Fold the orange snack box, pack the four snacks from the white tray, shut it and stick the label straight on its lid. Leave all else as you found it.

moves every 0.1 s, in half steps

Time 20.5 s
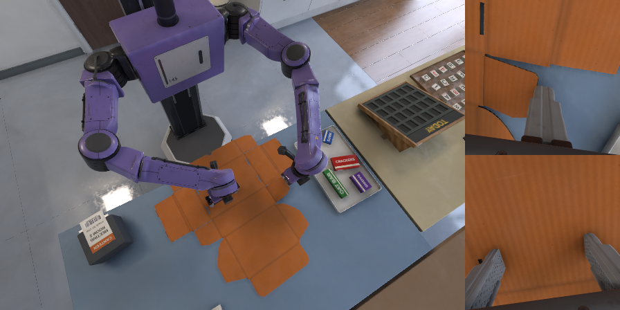C568 R500708293501600499585500553094e419633307 L563701308492600495584510553000e559632393

L479480484472500548500
Re502512499 L473482481472500545500e533530535
L468484478476500539500
L462488474480500533500
L456492470487500525500
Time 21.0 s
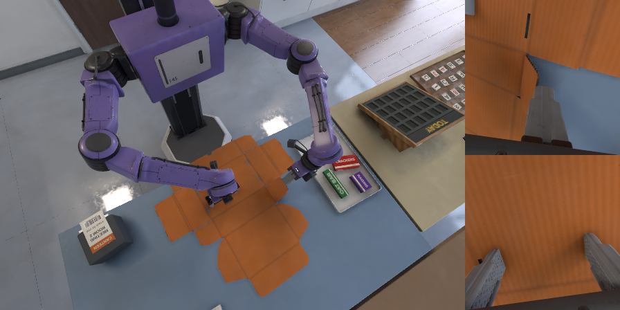C568 R500708293501600499585500553094e419634307 L558695305461589475575546547000e566637400

L449498465498500510500
L443506462506500495500
L439524460514502483500
R498526501 L446522462516500476500
L453528469518500472500
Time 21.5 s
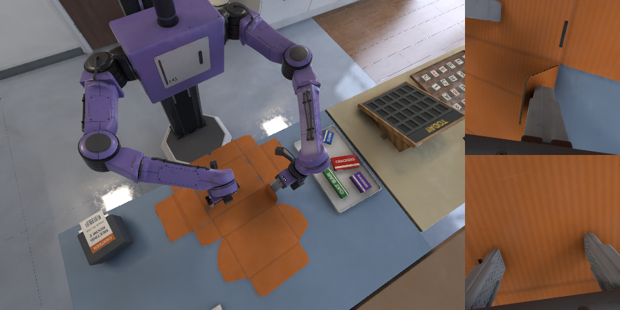C568 R500708293501600499585500553094e419633307 L546695298464591478577542548000e559635392

L457534471516500470500
L462540472515500474500
L469544476511500480500
L477544483510500484500
L484540487507500489500
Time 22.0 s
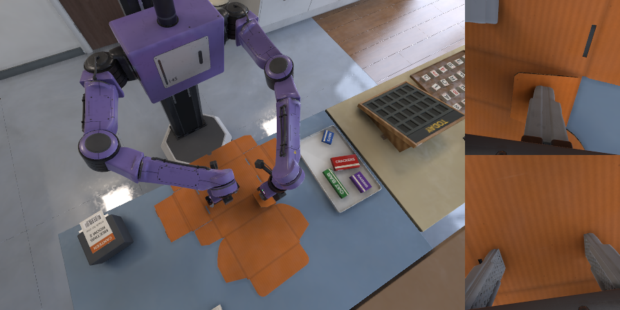C568 R500708293500600499585500553094e419634307 L537703292482598489583521551000e544637381

L492528491505500493500
L502508496
L518464506e523484512
L534424518
L536400535500504500500
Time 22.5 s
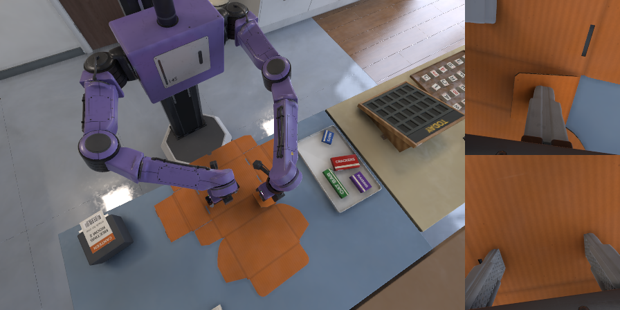C568 R500708293500600500585500553094e419633307 L539700293486599491584517552000e544635381

L523402554500514500500
L489430573500536497500
L457460585500558494500e562458563
L432490590501572492500e549478551
L422506588501576492500e538492541
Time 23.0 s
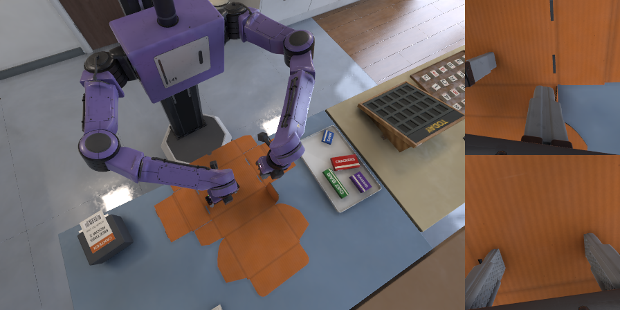C568 R500708293501600499585500553094e419634307 L534685310487599494596514523000e559623395

L417514587501578492500e527494532
L415516586501578492500e520498523
L414514587501576492500e514500517
L417516587501576492500
L417516587501576492500
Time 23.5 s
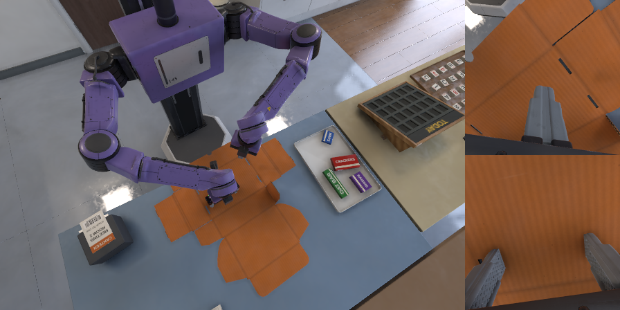C568 R500708293501600499585500553094e419633307 L514688331493600498593506463000e564622400

L415518586501578492500e499500498
L417526584501578492500e492510488
L423540579500574494500e491522484
L444568558500554494500e493540480
L468590533500532497500
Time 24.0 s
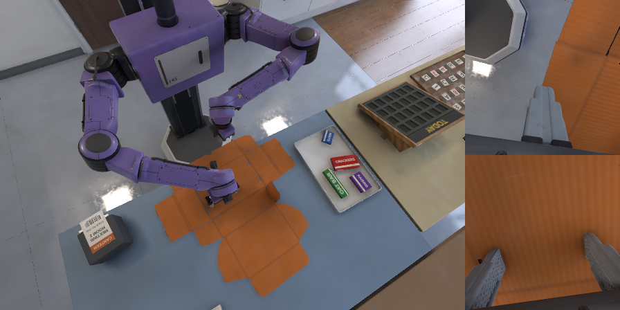C568 R500708293501600499585500553094e419634307 L496695349500600499558500418000e563625398

L486572512502514499500
L497536503
hold
hold
L502502496
L502506496
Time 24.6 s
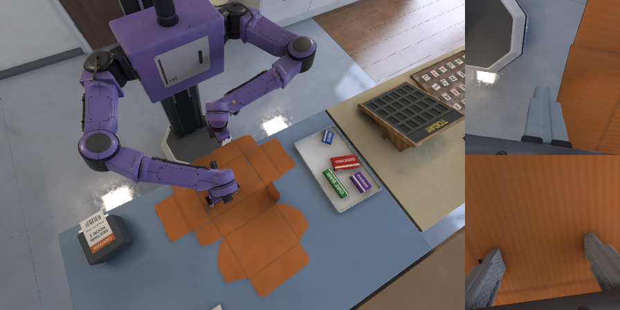C568 R500708293501600499585500553094e419633307 L494704351500600500553500415000e562630396

L505518490
L508532488
L513528481
L513514478
L511504482
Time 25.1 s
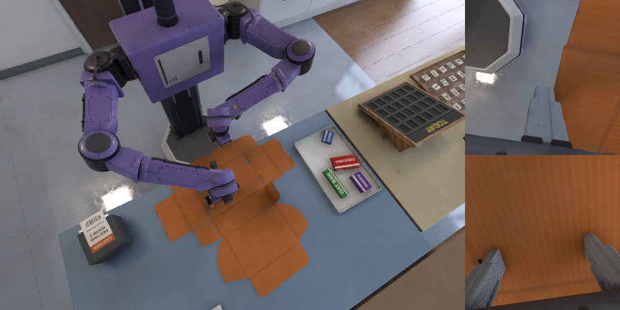C568 R500708293500600499585500553094e419633307 L496709349500600500553500415000e562632395

hold
hold
hold
L507498489e501504502
L507494489e501506502
L507486489e504494505
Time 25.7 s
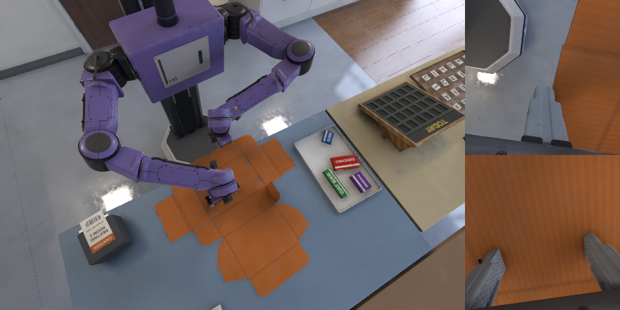C568 R500708293501600499585500553094e419634307 L496708349500600501553501415000e562633396

L505480488e504488505
L507476486
L508474485
L508472485
L507476486
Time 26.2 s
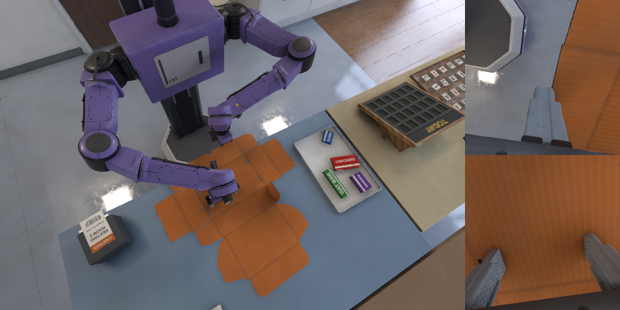C568 R500708293501600499585500553094e419634307 L496703348500600501553501415000e562630396

L499498498492500497500
L491520511485500492500
L489534512481500490500e496506495
L497536505481500490500e495512494
L506526492486500493500e502516499
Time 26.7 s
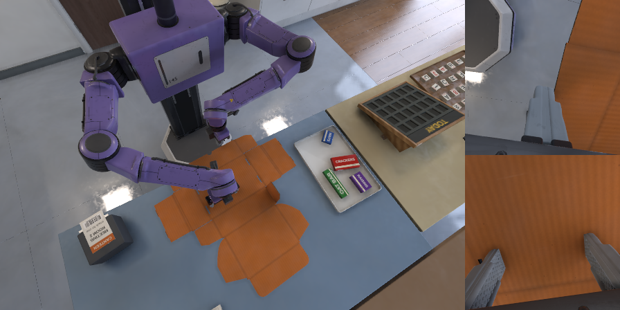C568 R500708293501600499585500553094e419634307 L495706350506599491552489416000e562630396

L511514482495500497500e503508500
L510506484
L508500488
L508494488496500498500
L508488485490500495500
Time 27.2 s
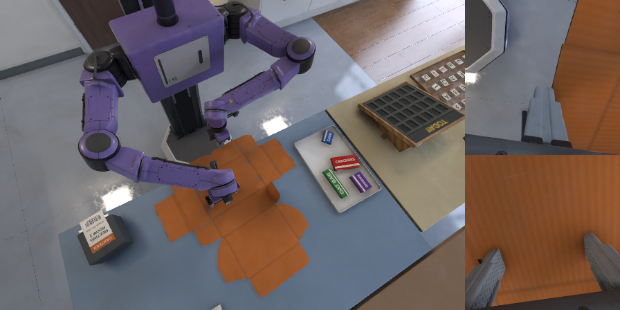C568 R500708293501600499585500553094e419633307 L496708348507599488552486416000e562631396

L510482484484500490500
L510478481478500487500
R498526501 L513472475470500481500e493470498
L516470470462498477500e488470495
L521468461458498475500e482470492
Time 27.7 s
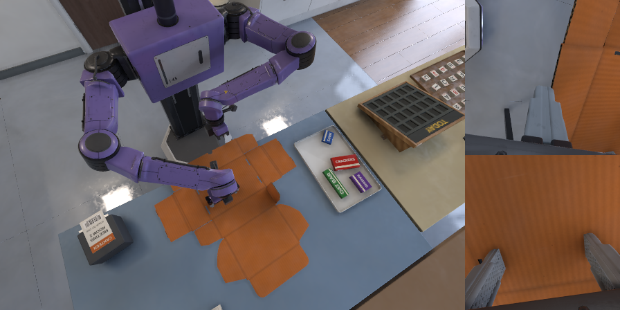C568 R500708293501600499585500553094e419634307 L498702347518594471549466420000e561625395

L523468456458500475500e481470490
L527468448461500476500e484474490
R498526501 L530472443467500480500e486482493
L533480443478498487500e496494498
L534488444490498495500
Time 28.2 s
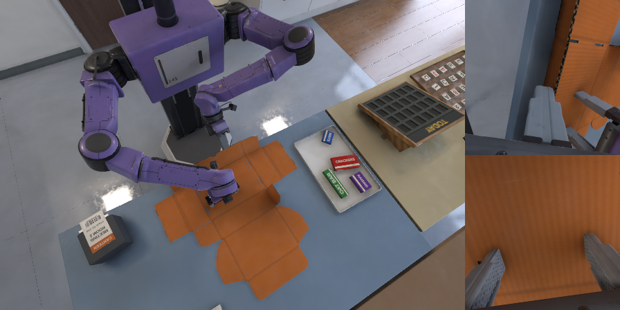C568 R500708293501600499585500553094e419634307 L503695338532579447541438433000e558620394

L534504447504498502500
L534520447515500508500
L534528447523500512500
L532528449530498516500e514532504
L530532456535498520500
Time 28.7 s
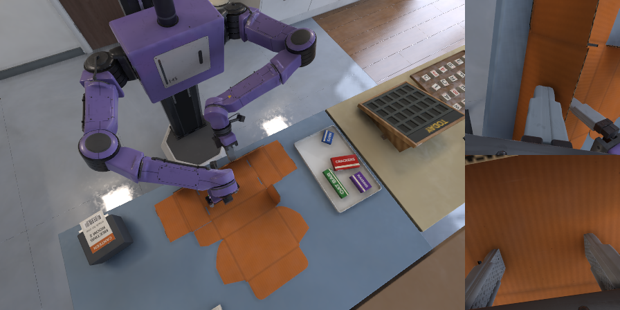C568 R500708293501600499585500553094e419634307 L509697327527586456545449427000e560624395

L526538462534498521500
L518530474523500515500
L508514491
L496488511508500503500
L485468529512498505500
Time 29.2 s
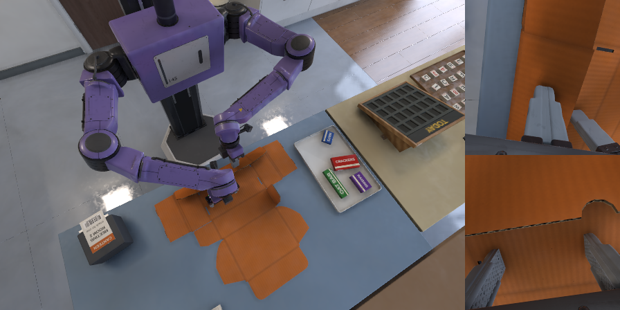C568 R500708293501600499585500553094e419633307 L511700324517594471549466420000e561627395

L469464553515498508500e505474512
L465474572512500508500e510478518
L495492589510500505500e529484541
L534504598e551492569
L570512598504500502500e568506597
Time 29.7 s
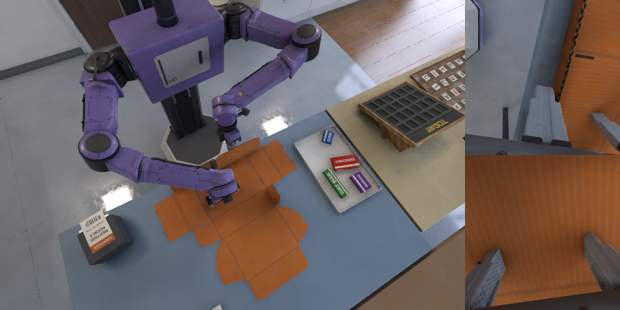C568 R500708293501600499585500553094e419634307 L508695341513597479551475418000e566622403

L588514588504500502500e565512610
L601522566e558522614
L602526542504500502500e546530606
L572524523
L536512508
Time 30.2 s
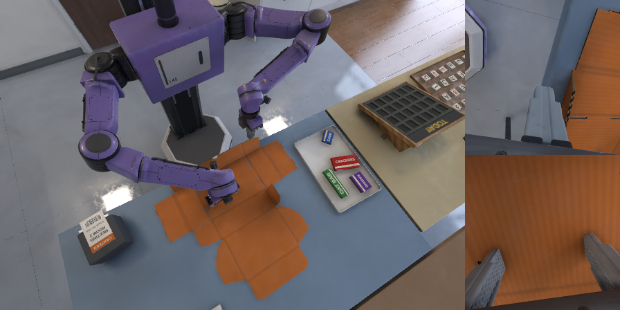C568 R500708293501600499585500553094e419634307 L529699356511597480551477417000e578628427

hold
hold
hold
L510502487502502499500
L518502474502504499500
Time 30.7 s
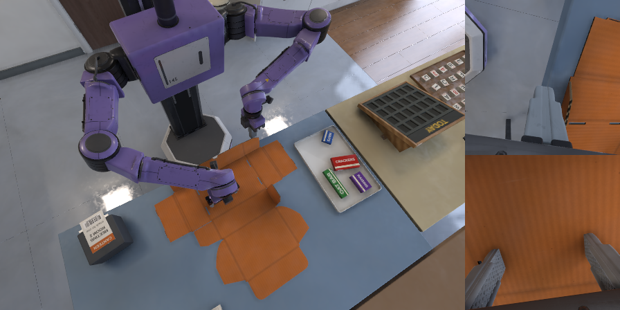C568 R500708293501600499585500553094e419634307 L530699356512597480551477417000e578628427

L528496452
L529490438501502502500
L516490439
L495496451503500503539e487502461
L473500462505500503500e484504453
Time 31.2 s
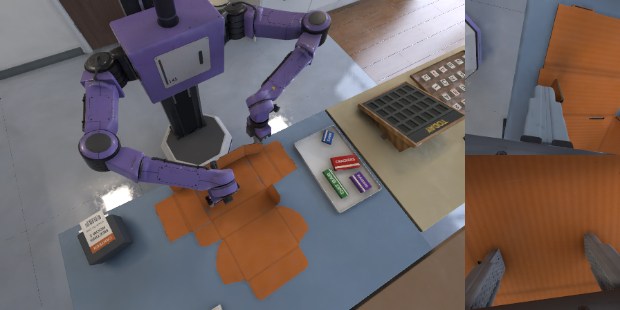C568 R500708293501600499585500553094e419634307 L534697345511598481550478416012e576627421

L460504469505500503540
L454504471503500503532
L455504475501500502528
L458502475501500502500
L462502474504500502495
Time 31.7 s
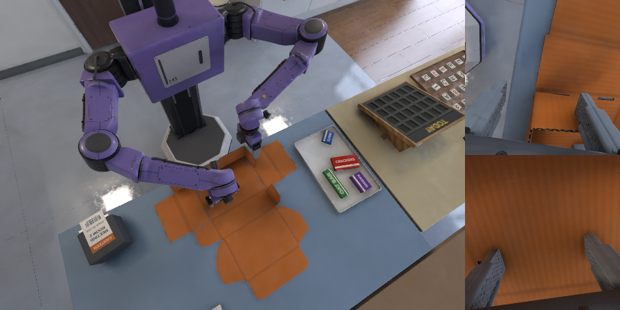C568 R500708293501600499585500553094e419633307 L524697339510598484550481416081e571626410

L468504472507502505500
L474504472510502505483e479506466
L479502473511500507500e481512469
L482502476512500508478e481508472
L485502479513500510500e481502474
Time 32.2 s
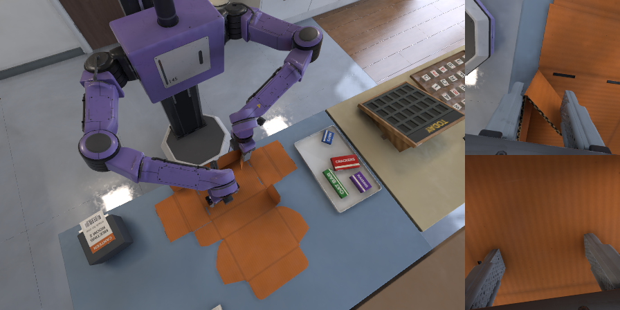C568 R500708293500600499585500553094e419634307 L518697333506599491551489414037e566626402

L486504483513500510480e483506477
L490504488516500510500
L492504491516500510491
L498504494511500507489
hold
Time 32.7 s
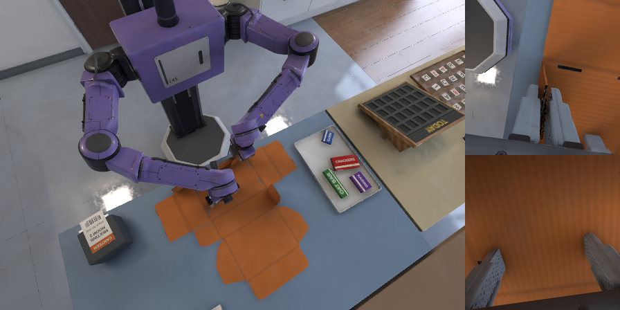C568 R500708293500600499585500553094e419634307 L516697332499600502551503414012e563627398

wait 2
L498504494
L499504496500502500500
L506502500489502493500
L518502508478502487532
L534502521474502485500
